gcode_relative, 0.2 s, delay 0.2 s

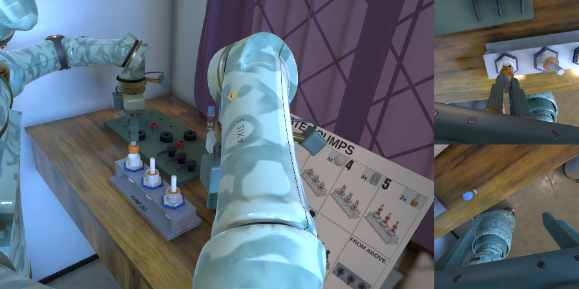R 441 -234 283, 0 0 -100, 0 -100 0, 110. L 414 271 158, 0 0 -100, -5 -100 0, 10. Base. Camera 259 -546 614, 37 78 -50, 92 -39 8

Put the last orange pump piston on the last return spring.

T2 G91 G1 X0.6 Y0.0 Z-0.5 A0.1 B0.0 C0.0 S0.5
